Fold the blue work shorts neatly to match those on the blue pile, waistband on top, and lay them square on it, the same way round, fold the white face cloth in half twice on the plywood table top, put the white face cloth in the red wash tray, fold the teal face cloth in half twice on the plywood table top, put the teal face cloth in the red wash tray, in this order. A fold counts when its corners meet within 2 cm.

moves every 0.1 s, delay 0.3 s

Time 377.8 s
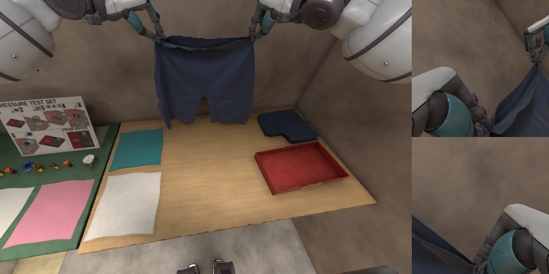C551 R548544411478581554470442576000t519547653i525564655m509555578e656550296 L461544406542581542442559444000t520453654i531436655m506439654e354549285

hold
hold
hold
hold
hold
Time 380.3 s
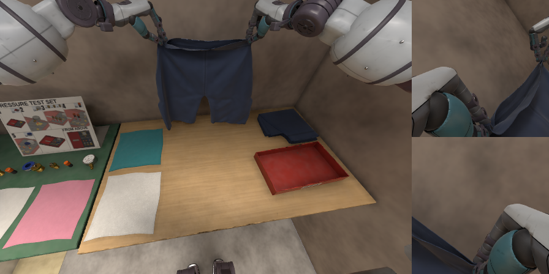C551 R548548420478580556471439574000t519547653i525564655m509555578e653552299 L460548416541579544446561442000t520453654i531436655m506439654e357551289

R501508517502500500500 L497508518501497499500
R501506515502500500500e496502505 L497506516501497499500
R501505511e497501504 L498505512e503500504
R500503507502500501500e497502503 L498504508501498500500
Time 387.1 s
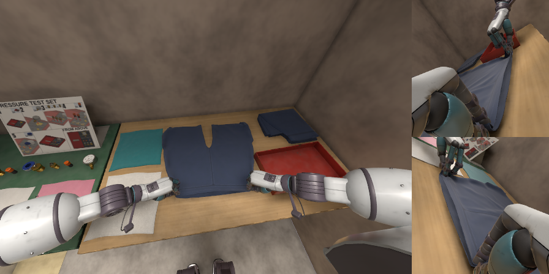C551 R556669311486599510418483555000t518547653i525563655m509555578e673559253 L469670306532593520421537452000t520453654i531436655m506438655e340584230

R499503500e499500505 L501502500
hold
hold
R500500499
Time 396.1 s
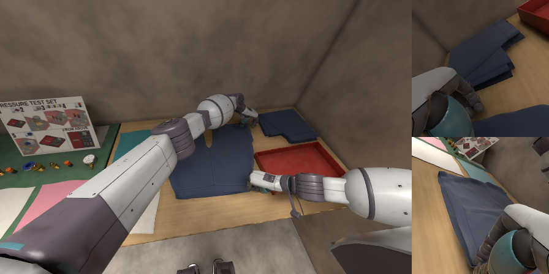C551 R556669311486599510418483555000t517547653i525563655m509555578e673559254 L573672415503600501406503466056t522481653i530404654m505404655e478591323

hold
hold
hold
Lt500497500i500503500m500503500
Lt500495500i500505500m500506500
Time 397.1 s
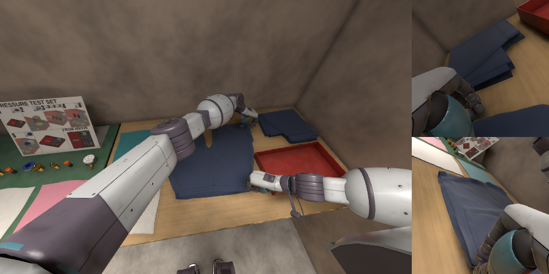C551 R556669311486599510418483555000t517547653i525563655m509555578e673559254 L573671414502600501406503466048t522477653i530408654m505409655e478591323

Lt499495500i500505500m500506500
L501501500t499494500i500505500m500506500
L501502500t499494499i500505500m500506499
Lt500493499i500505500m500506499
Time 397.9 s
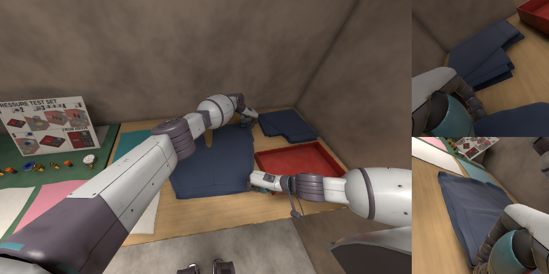C551 R556669311486599510418483555000t517547653i525563655m509555578e673559254 L573672414502600501406503466026t521468653i530421655m506424654e478591323

Li500505500m500505500
Li500505500m500505500
Li500505500m500505500
Li500506500m500505500
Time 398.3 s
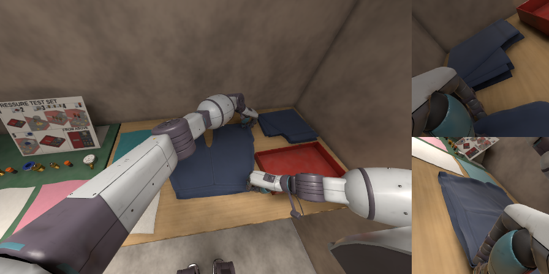C551 R556670311486599510418483555000t517547653i525563655m509555578e673559254 L573672414503600501406503467018t521467654i530427655m506430654e478591323

Li500506500m500505500
Li500506500
Lt501488498i500506498m501503499
Lt502476494i499513494m501506496
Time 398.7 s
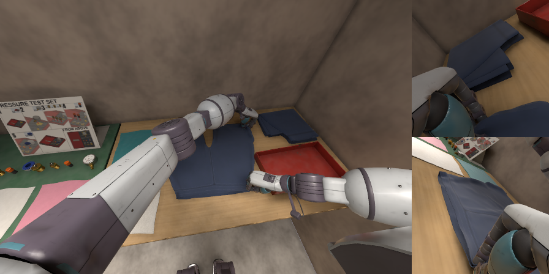C551 R556669311486599510418483555000t517547653i525563655m509555578e673559254 L573672414503600501406503467012t521467654i530433655m505436655e478591323

Lt503465489i499518491m501510495
L500503501t503466488i499516492m501510495
hold
Li499519491
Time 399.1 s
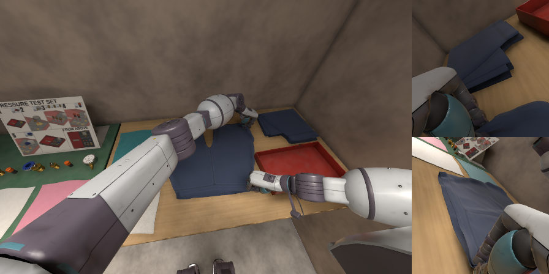C551 R556669311486599510418483555000t517547653i525563655m509555578e673559254 L573672414503600501406503467002t522464653i529442653m506440654e478591323

hold
Lt502468489
hold
hold
Lt502468488
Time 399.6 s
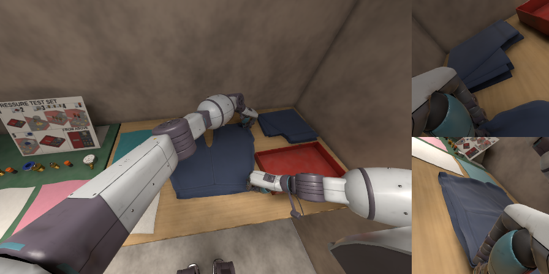C551 R556669311486599510418483555000t517547653i525563655m509555578e673559254 L573672415503600501406503467000t522460653i530439654m507442653e479591323

hold
L500503500
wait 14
R499497500500499500500 L498497500
R498494500500497500500 L496490500e486495505
R496489501499496500500 L493482500e478489509
R495486500499495500500 L490475500e474487510
R493485499499494500500 L487472499500501500500e472489509
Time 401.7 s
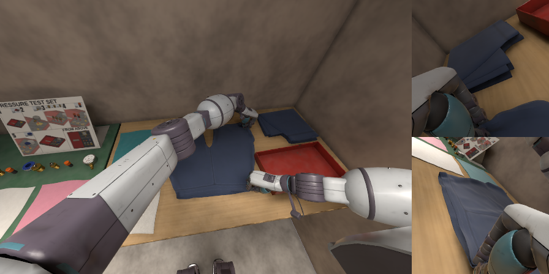C551 R555669311486599510418483554000t517547653i525563655m509555578e673558254 L573671414503600501406503467000t523460653i530439654m507442653e477591323

R492484499499493499500 L485470499e471490508
R490483499499492499500 L484471499499501500500e472489507
R489483499499491500500 L482472499499501500500e473488506
R488483499499491500500 L479472499499502500500e473488505
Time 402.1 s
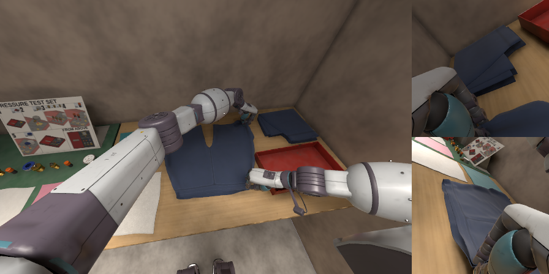C551 R554664311486599508414483549000t517547653i525563655m509555578e673556255 L569662414503600502406503467000t523460653i530439654m507442654e467587326

R486482499499491500500 L477472499e472488505
R484483498499491500500 L475474498499501501500
R483484498499491499500 L473476498499501501500
R483485499500491499500 L472476498499502501500
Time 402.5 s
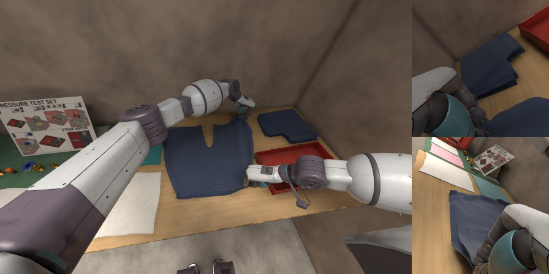C551 R549656311486599506409485538000t517547653i525563655m509555578e673555257 L562650413502600502405503469000t523460653i530439654m507442654e454582329

R483487498500491499500 L472479498499502501500
R482489498499492500500 L471482498
R482491499499493499500 L470484498499502500500e472492498
R481492499500493499500 L469484498
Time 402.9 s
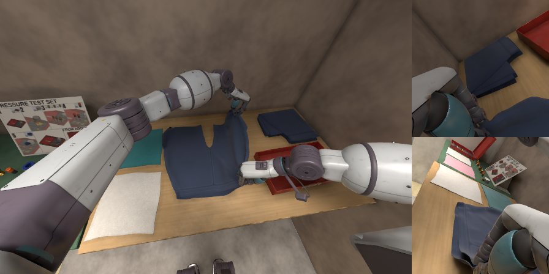C551 R542649311486599504404486526000t517547653i525563655m509555578e671557262 L551640412501600501404502470000t523460653i530439654m507442654e442577330

R481492499500493499500 L468484497500502499500
R480492498500493499500 L467486497500502499500
R479492498500493499500 L466487497500503499500
R479493498500493498500 L466488497500503499500
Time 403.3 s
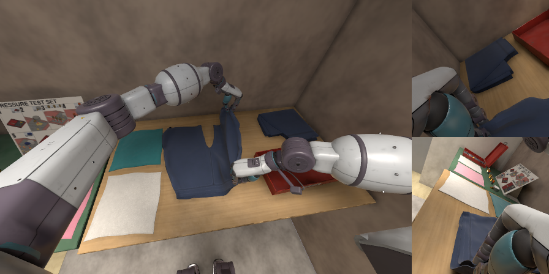C551 R534645310487599502402487515000t517547653i525563655m509555578e668560270 L538633411501600501404501473000t523460653i530439654m507442654e430574329

R479495498499494498500e485507527 L466489497500502498500
R478496498499494499500e484506528 L465491497499502499500
R478496499500493499500 L465492497499502499500
R479498498500493499500 L466496497500502499500
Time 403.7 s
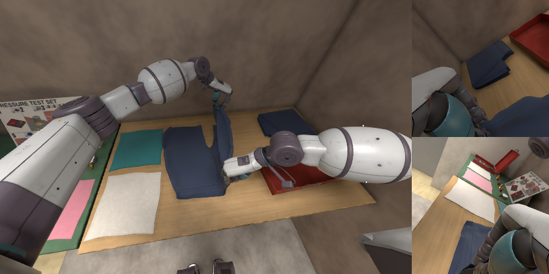C551 R526642309489599501401489504000t517547653i525563655m509555578e663564279 L524627410503600502403503476000t523460653i530439654m507442654e417574326

R479498498500494499500 L467497497500503498500
R479500498 L467500497500503497500
R479501498500499499500 L466504497500502497500
R479503498500499498500 L465507497500502497500
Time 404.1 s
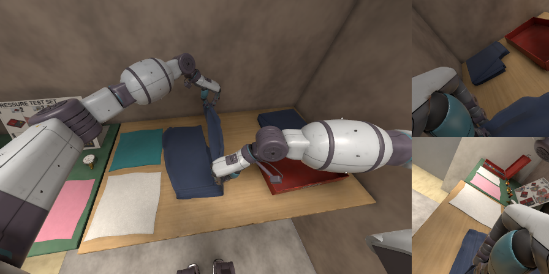C551 R517640308491600499401490495000t517547653i525563655m509555578e656567291 L510624408505600502402505479000t523459653i530439654m507442654e406574322

R478504498 L465508497501502496500
R478506498500499499500 L466512497500502496500e480509484
R478507498501499499500 L466514497500502497500i498521490e482508485
R478507498501499499500 L467514497501503497500e484509486
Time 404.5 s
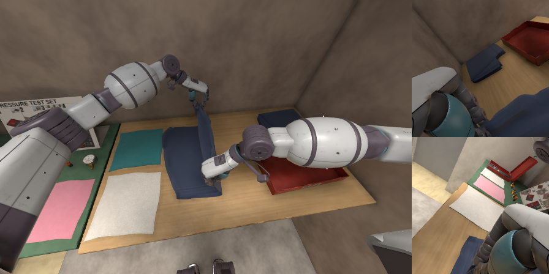C551 R508641308493600499401492491000t517547653i525563655m509555578e648572300 L496625407509600502402509482000t523459653i530439654m507442654e396578316

R479509498500499499500 L467516497500502496500e485512485
R480509499500499499500 L468516497500502496500e487511486
R480508499501499499500 L469516497501502496500
R481509498501500499500 L471517497501502496500
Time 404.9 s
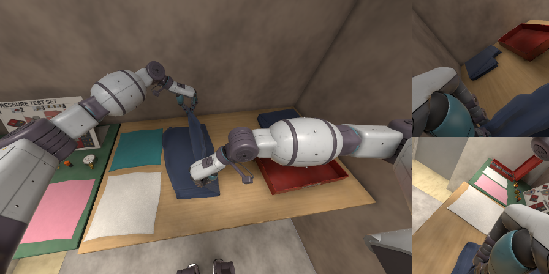C551 R498644307494600499401494490000t516547653i525563655m509555578e639578308 L482630406515599503402515486000t523459653i531439654m507442654e388583309

R483511497500500498500 L472519497500501495500
R484511498 L473519498500501495500
R483512499 L472522497501501495500
R484515499501500499500 L474524497501501494500e495512489
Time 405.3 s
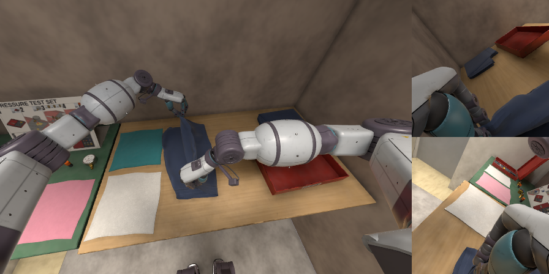C551 R490648306496600500401496489000t516548653i525563655m509555578e630583314 L469637404521598503403522488000t523459653i531439654m507442653e383588303

R485516498e482511508 L475526498500500494500
R486515498500500499500e484509507 L478524498501500495500
R488513499 L481523498501501496500
R491510499500500499500 L485517499501501497500
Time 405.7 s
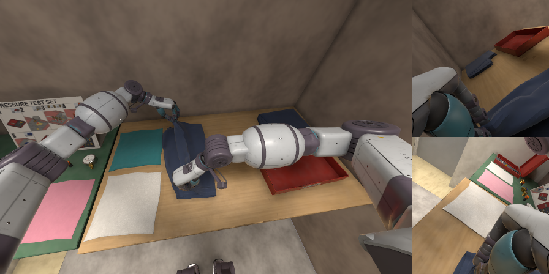C551 R482653306498600499401498489000t516548653i525563655m509555578e622588318 L458646403530595503405530490000t523459653i531439654m507442653e380594298

R495508500 L490513499500500498500
R497504499 L495507499500500499500
hold
hold
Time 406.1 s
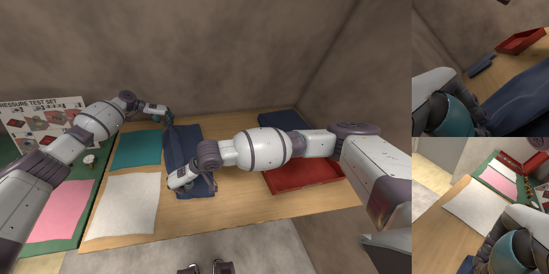C551 R478659305500600499401500489000t516548653i525563655m509555578e616592320 L450655402536593504407536491000t523459653i531439654m507442653e381599295

hold
hold
hold
L500500500
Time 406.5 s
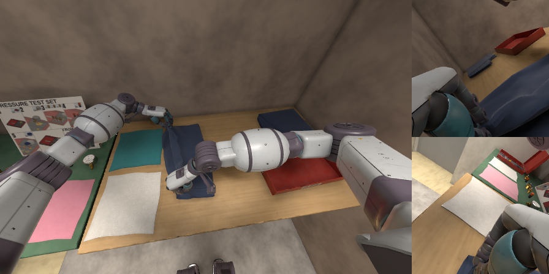C551 R477660305500600500401500489000t516548653i525563655m509555578e615593321 L448657402537593504408537491000t523459653i531439654m507442653e381600294

R500502500 L499502500
R498505500 L497506500
R496509500 L495510500
R495510500 L494511500
R496511500 L495511500
R496510499501500500500 L496511500500500501500
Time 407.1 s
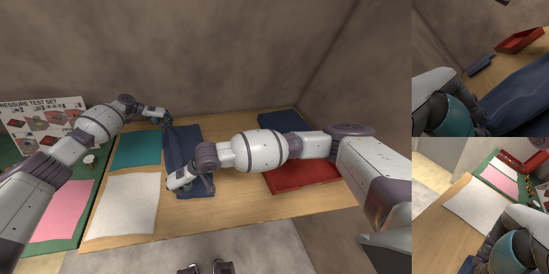C551 R476661305500600499401500488000t516548653i525563655m509555578e614594320 L447659402537593504408537491000t523459653i531439654m507442653e381600295

R497510499 L496511499499500502500
R497510500 L497511499499500503500t502469488
R498510500 L497511500
R499506500
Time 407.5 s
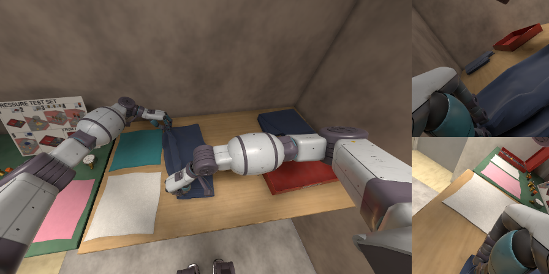C551 R474666304500600500401500488000t516548653i525563655m509555578e612596320 L446664402537593504407537491000t523459653i531439654m507442654e383602294

L500502500500500501500
hold
L500500500
hold
